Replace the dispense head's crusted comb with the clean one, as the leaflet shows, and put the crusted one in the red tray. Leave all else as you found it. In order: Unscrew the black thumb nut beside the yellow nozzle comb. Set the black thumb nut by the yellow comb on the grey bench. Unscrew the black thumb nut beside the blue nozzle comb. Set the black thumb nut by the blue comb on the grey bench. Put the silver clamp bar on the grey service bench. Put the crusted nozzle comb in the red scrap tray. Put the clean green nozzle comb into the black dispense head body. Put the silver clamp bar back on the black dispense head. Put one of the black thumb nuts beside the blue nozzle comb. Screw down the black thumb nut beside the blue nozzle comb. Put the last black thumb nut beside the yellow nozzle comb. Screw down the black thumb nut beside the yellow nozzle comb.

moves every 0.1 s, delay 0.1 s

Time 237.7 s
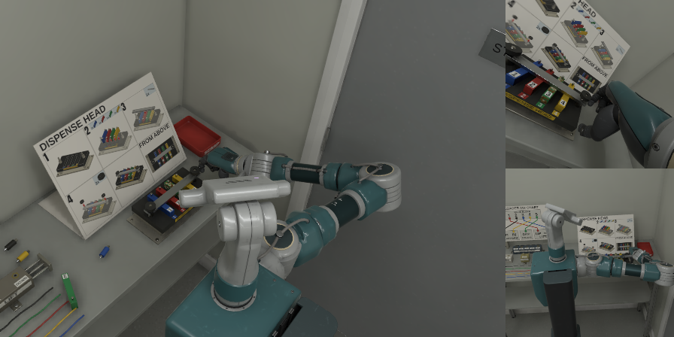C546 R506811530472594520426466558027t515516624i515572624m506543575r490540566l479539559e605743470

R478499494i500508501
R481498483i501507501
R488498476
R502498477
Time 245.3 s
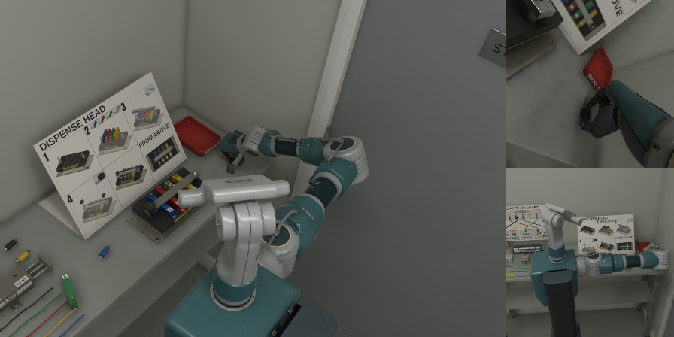C546 R526828563521594527421500561014t516526624i515564626m506545562r490543556l478542551e588741486

Rt500498500i500501500
Rt500499500i500502500
Rt500498500i500502500
Rt500492500i500510500m500499504r500498504l501498502
Ri500510500m500499506l500499503
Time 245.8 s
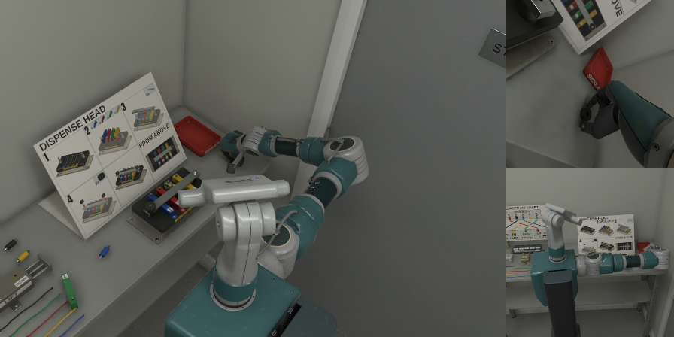C546 R526828563521594527421500561019t516522624i515568626m506545563r490543556l478542551e588741486

Rt500495500m500501507r500498507l501498505
Rm500500506r500500504l500499504
Ri500501500m500500505r500500504
Rm500499504l500500502
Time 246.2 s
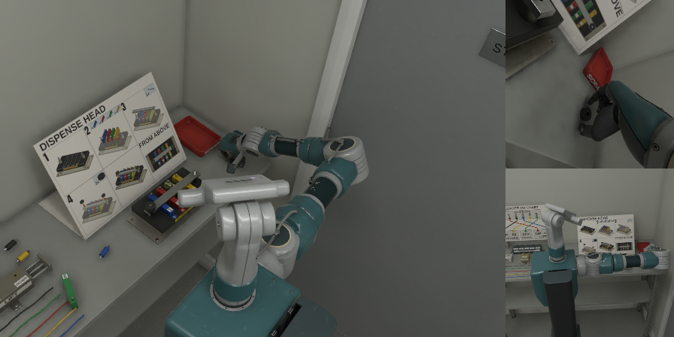C546 R526828563521594527421500561029t515516624i515577626m506544571r490541563l478540556e588741486

Rr500500502
Rr500500502l501500502
hold
Rr500499501
R500494498l500499501
R500483498
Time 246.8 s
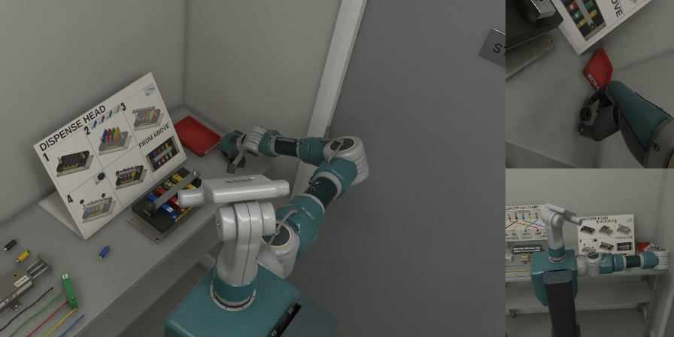C546 R526828563521594527421500561029t515516624i515577626m506543574r490541566l479540559e588741485

R500469498
R500456498
R497449495500500501500
R492449488500500502500e512504489
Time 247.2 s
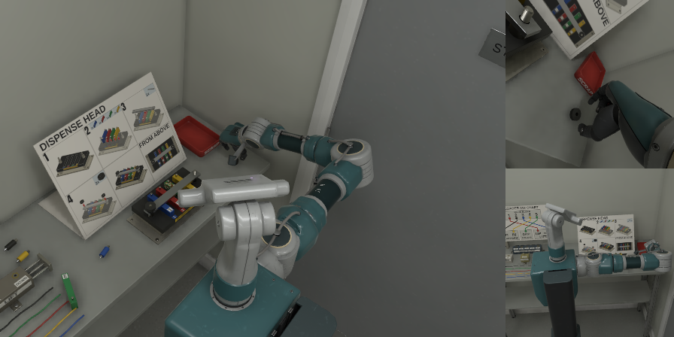C546 R526817563521594527421500561029t515516624i515577626m506543574r490540566l478539560e592740483

R484460478499500504500
R475476467499499507500
R469490460499499508500
R467496457499499509500
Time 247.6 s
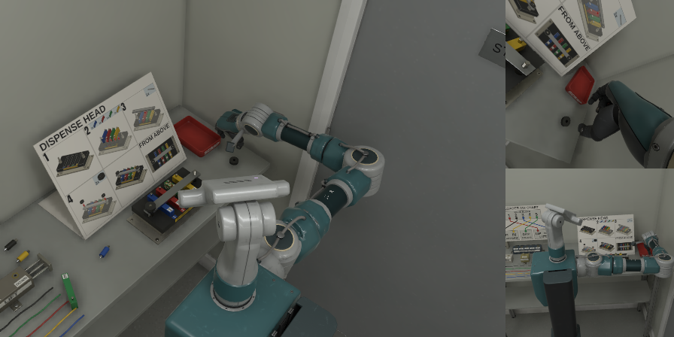C546 R518801553513596526421494560029t515516624i515577626m506543574r490540566l478539560e598741478

R467499457498499509500
R467500456498499509500e501504498
R466500456499499509500
R466499457499499510500
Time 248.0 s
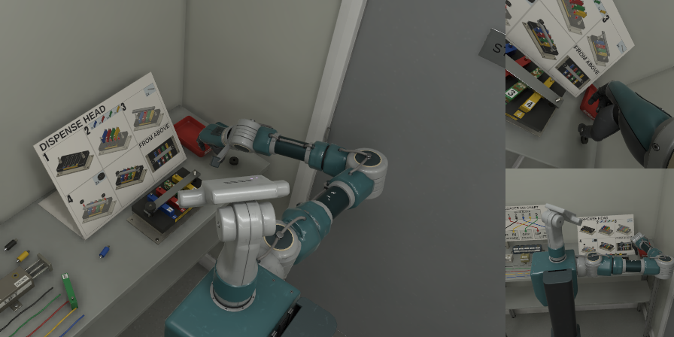C546 R504800536501597525421486560029t515516624i515577626m506543574r490540566l478539560e598742477

R467500457498498510500
R467500457498498510500
R467500457499499509500
R466500456499499509500
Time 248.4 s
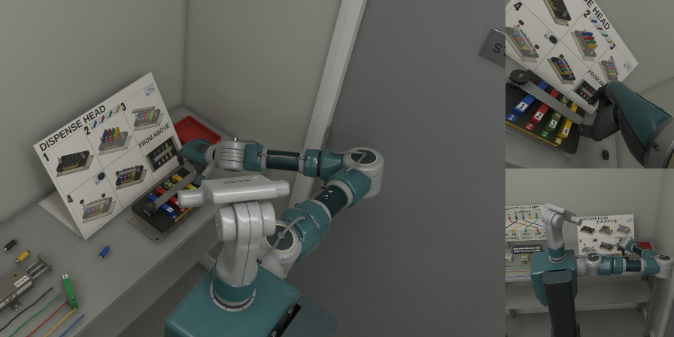C546 R492800521489597523422477559029t515516624i515577626m506543574r490540566l478539560e596742479

R468501459499499509500
R472502463499499508500
R479504471499499506500
R486505481499499504500
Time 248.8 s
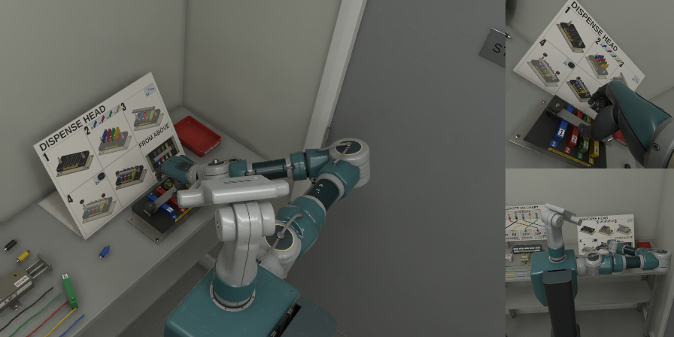C546 R477801503476595522425468558029t515516624i515577626m506543574r490540566l478539560e587741486

R493505489499499503500
hold
hold
R500499499
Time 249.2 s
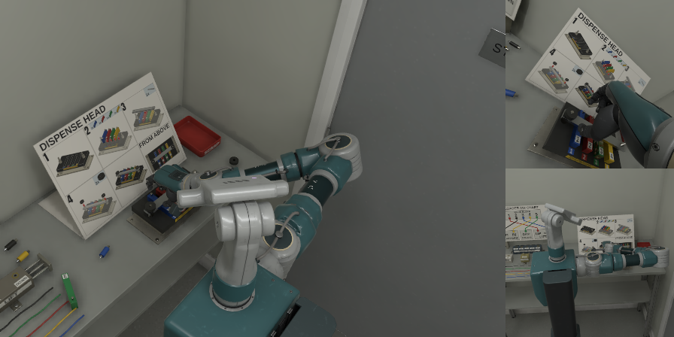C546 R474803499472594520426466558029t515516624i515577626m506543574r490540566l478539560e585740488

hold
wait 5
R500500500
hold
hold
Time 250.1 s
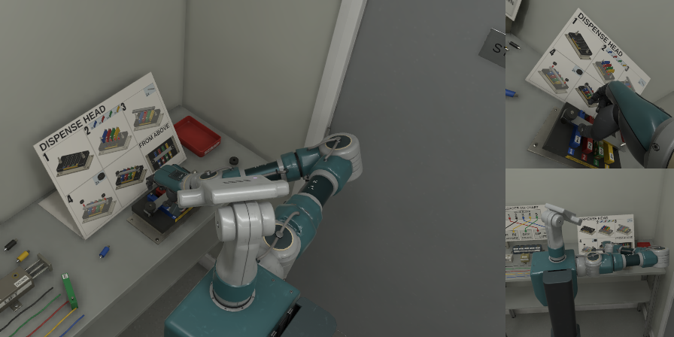C546 R474803500472594520426466558029t515516624i515577626m506543574r490540566l478539560e585740488

hold
R496504494
R491510489500501499500
R488517487
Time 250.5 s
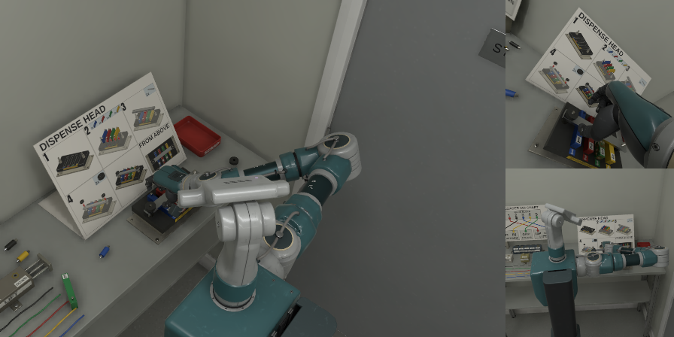C546 R473805498473594520426466558029t515516624i515577626m506543574r490540566l478539560e581740490

R490520489
R494518493
R498513496500500500500
hold
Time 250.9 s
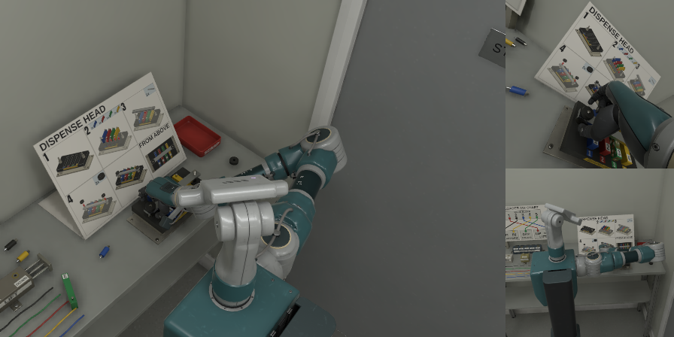C546 R470811495473594520426466558029t515516624i515577626m506543574r490540566l478539560e575741493

hold
R501500499
hold
hold
hold
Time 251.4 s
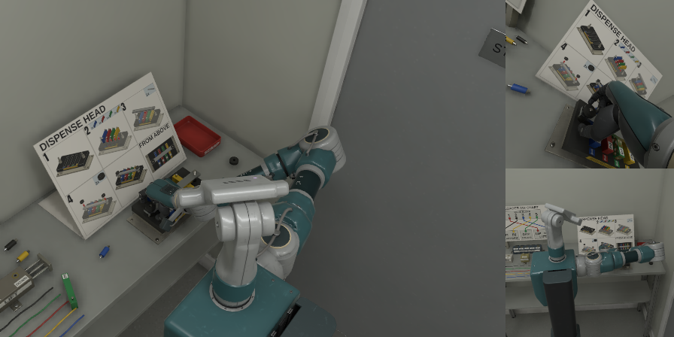C546 R470813495473594520426467558029t515516624i515577626m506543574r490540566l478539560e574741493

R503499496
R506499493499499500500
R506499485
R505499479
R507499478
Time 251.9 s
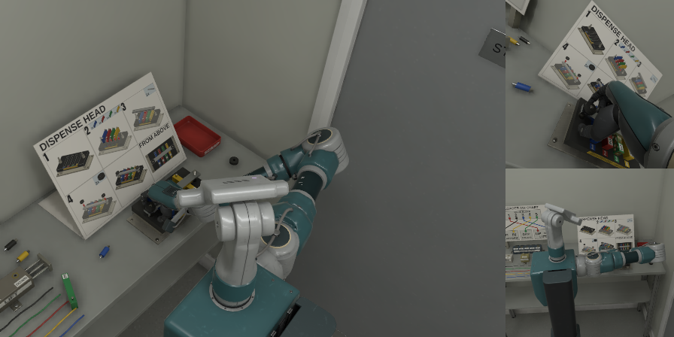C546 R472812492473594519426467558031t515516624i515581626m506543574r490540566l478539560e575741492

R513499482
R520500492i500492499
R522500503i499491499
R517500515i498492499
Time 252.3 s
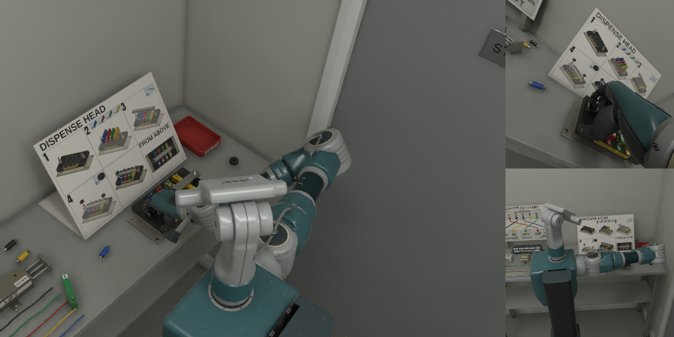C546 R476812486473594518425467557030t515516624i518579626m506543574r490540566l478539560e582741489

R508501522
R495500519i499501500
R486499513i499504500
R481499504i499508501
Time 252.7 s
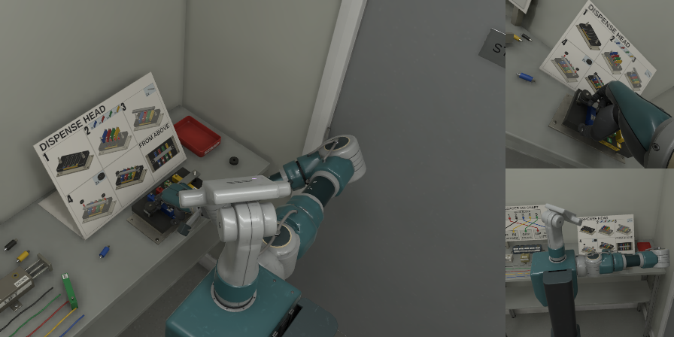C546 R479812493473594519425467558024t515516624i516567624m506543574r490540566l478539560e584741488

R478500496i498515502
R479500486i499520503
R484499476i500517502
R498498474i502505500
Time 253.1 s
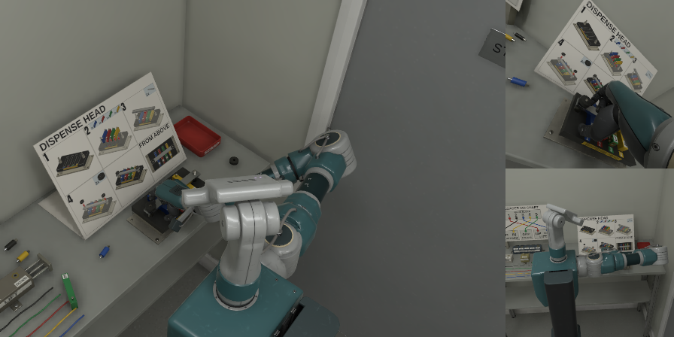C546 R473812493473594519426467559033t515516624i513584625m506543574r490540566l478539560e575742492

R513499481i501499500
R521500494i500495500
R521500505i500492500
R516500515i498489500
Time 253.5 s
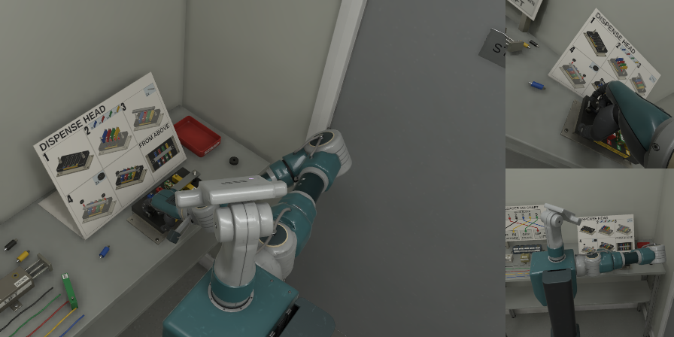C546 R476812486473594518425467557034t515516624i518587626m506543574r490540566l478539560e581742489

R511501523i495488499
R501503527501504500500i494493499
R488501520
R479500505i498504500
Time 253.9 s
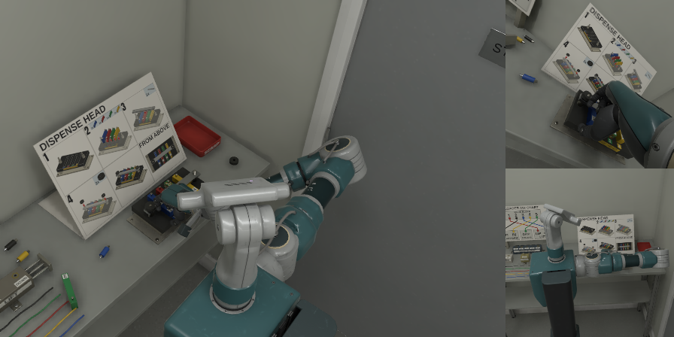C546 R479812494473594520426466558027t516516624i515573625m506543574r490540566l478539560e584741488

R479498493i500505500
R485498482i500505500
R492498476
R503498477i502498500
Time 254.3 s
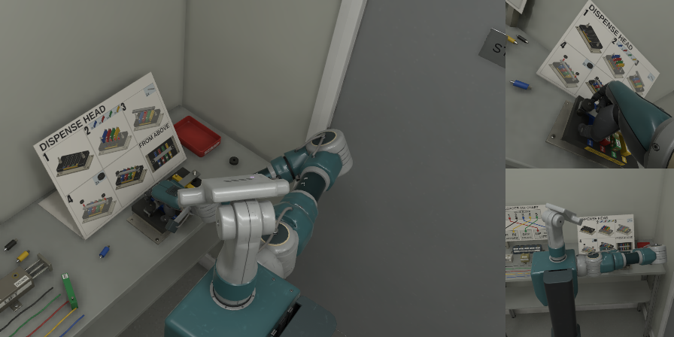C546 R473812493473594520426467559031t515516624i513581625m506543574r490540566l478539560e577742492

R513499482i502494501
R520499493i502492500
R522500503i500491500
R518500515i499491499
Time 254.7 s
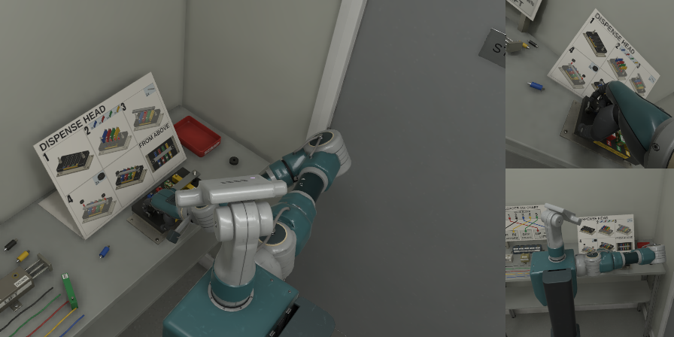C546 R476812486472594519425466557031t515516624i518581626m506543574r490540566l478539560e581742489

R510501522i498496500
R496500521i498502500
R486500513i498504500
R480499503i498505500
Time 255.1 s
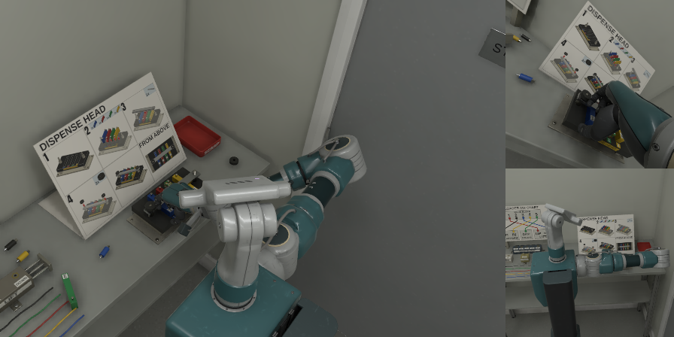C546 R480812493473594520426466558027t515516624i516572625m506543574r490540566l478539560e585741487

R480499493i499507501
R484499484i500506501
R492499477i501502500e487500507
R504498477i501498500e499498501
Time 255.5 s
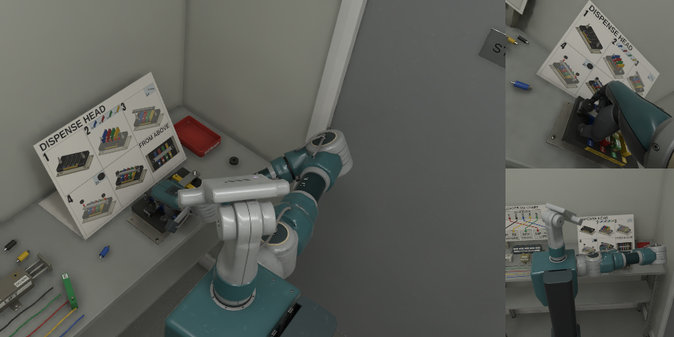C546 R472812492473594520426467558032t515516624i513582626m506543574r490540566l478539560e576742492

R514498482i502495500
R520500492i501493500
R522500503i500491499
R518500515
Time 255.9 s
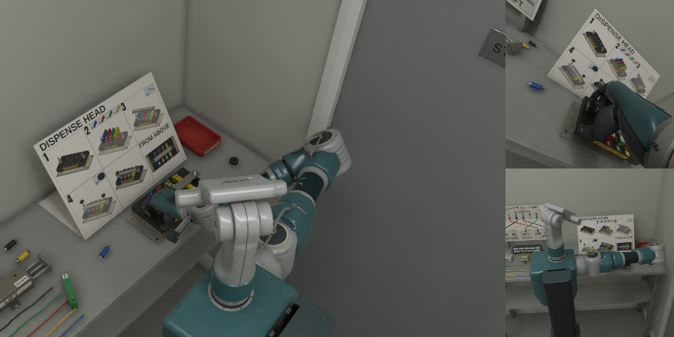C546 R476812486472594519425466557032t515516624i518582626m506543574r490540566l478539560e581741489

R511501523i498495499
R497501521i497502500
R486500515i497504501
R480500503i498505501
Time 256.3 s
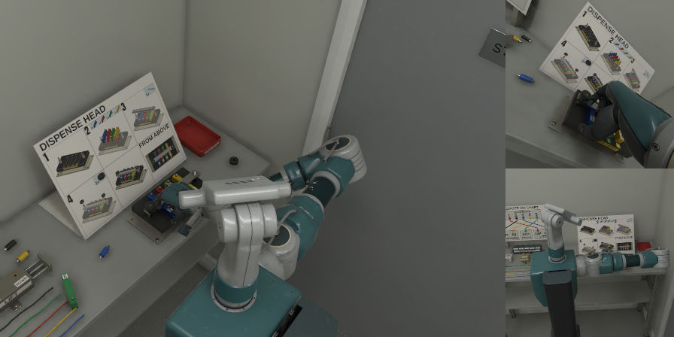C546 R479812494473594520426466558027t515516624i515572625m506543574r490540566l478539560e584741488

R480499495i499506501
R487499492i500505500
Ri501501500
hold
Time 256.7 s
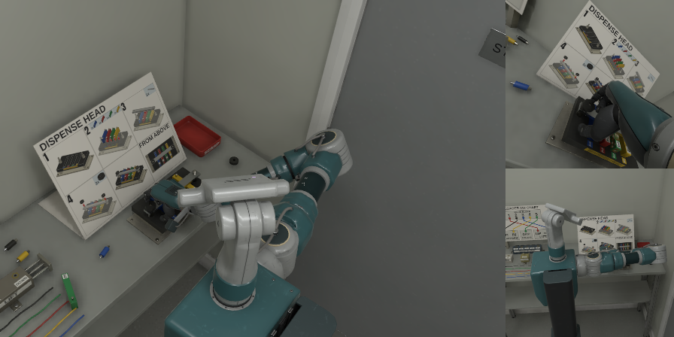C546 R472812494473594520426467558031t515516624i513580625m506543574r490540566l478539560e577742492

Ri501498500
Ri501497500
R500499499
R499499494i501496500
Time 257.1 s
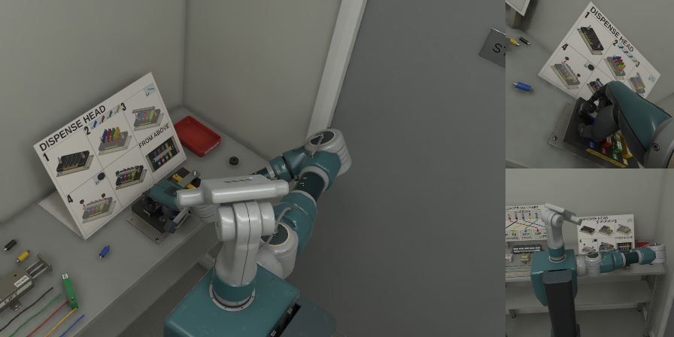C546 R472812493473594520426467558031t515516624i515581626m506543574r490540566l478539560e577742491

R498499486i501495499
R502499480
R509499480i501493499
R517499487i501492500
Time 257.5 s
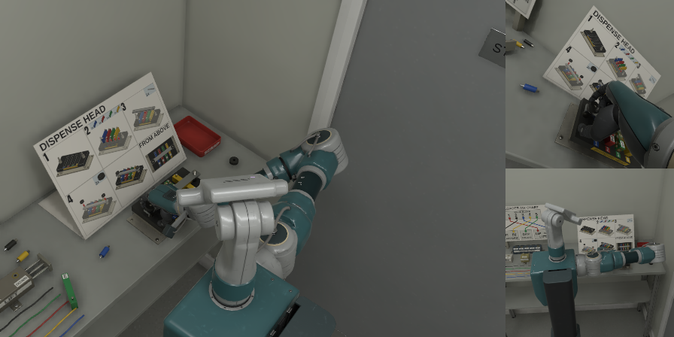C546 R473812488473594520426467558032t515516624i516582625m506543574r490540566l478539560e576742492

R522500498i500491500
R520501509
R513501519i498497500
R501500520i498502500
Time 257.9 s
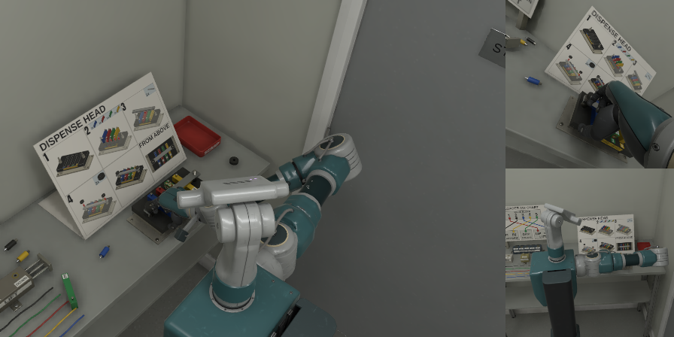C546 R480812490473594519426467558026t515516624i516571625m506543574r490540566l478539560e585741487

R490499517i498505500
R483499507i499505500
R479499498i500507500
R482499493i501507501
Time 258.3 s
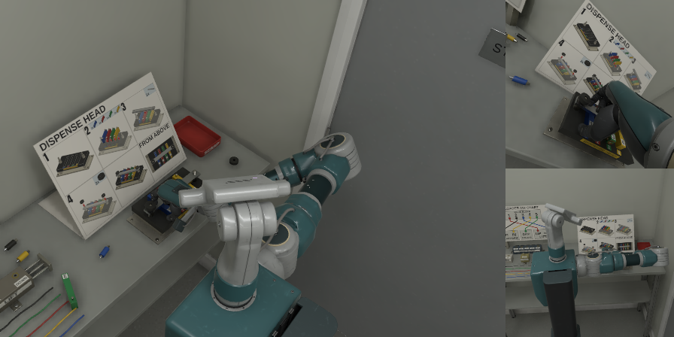C546 R475812495473594520426467559029t515516624i514576625m506543574r490540566l478539560e581741490

R489498492i502504500
Ri502501500
Ri500499500
R501500499i500498500
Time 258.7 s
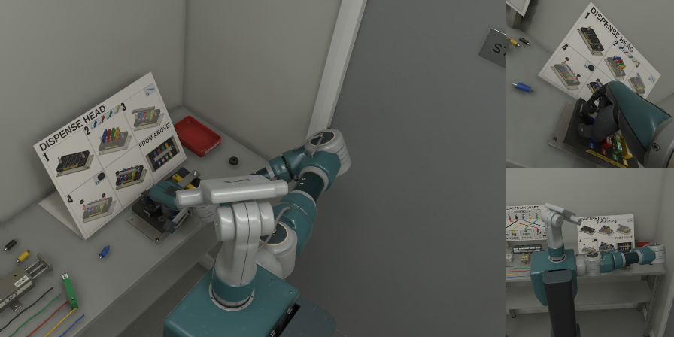C546 R472812493473594520426466558031t515516624i516581625m506543574r490540566l478539560e578742491

R500500495i499497500
R498500486i500496500
R502499480i500496500
R509499480i501493500
